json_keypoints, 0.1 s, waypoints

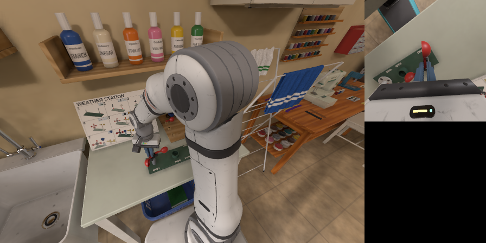R 415 127 128, -1 0 -100, 41 91 0, 7. Base. Camera 3 120 660, 71 -27 -65, -36 -93 0
{"arm": {"points": [416.6, 126.1, 247.9, 409.8, 114.4, 128.0, 420.8, 138.7, 127.9]}, "base": [0.0, 0.0, 0.000]}

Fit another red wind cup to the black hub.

{"arm": {"points": [416.9, 125.8, 240.3, 411.2, 117.3, 120.4, 419.6, 135.5, 120.3]}, "base": [0.1, -0.1, -0.001]}
